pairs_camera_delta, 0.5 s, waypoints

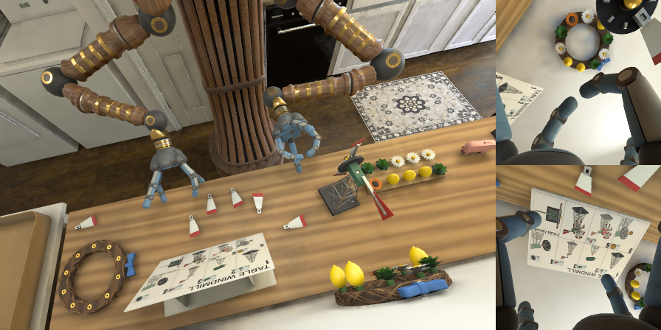R -254 112 845, 27 96 8, 86 -20 -46, 134, tips 0 -82 179, 146 0 158, 0 72 179, -144 0 159. L 196 -25 766, 35 84 -42, 93 -35 6, 13, tips 0 16 163, 146 0 157, 0 -16 163, -146 0 158. Base. Camera 1754, -9 -46 -88

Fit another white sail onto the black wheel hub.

R: position x=-121 y=+29 z=+18 rotation rx=+19.9 ry=+2.6 rz=+2.9 grip=-37 thumb thumb_x=+0 thumb_y=+18 thumb_z=+0 index index_x=+0 index_y=+0 index_z=-1 middle middle_x=+0 middle_y=-23 middle_z=+0 ring ring_x=-1 ring_y=+0 ring_z=-1 | L: position x=+0 y=+0 z=+0 rotation rx=-0.2 ry=+0.1 rz=+0.1 grip=-1 thumb thumb_x=+0 thumb_y=-1 thumb_z=+0 index index_x=+0 index_y=+0 index_z=+0 middle middle_x=+0 middle_y=+0 middle_z=+0 ring ring_x=+0 ring_y=+0 ring_z=+1 | base forward=-1 left=+1 turn_left=+0.0
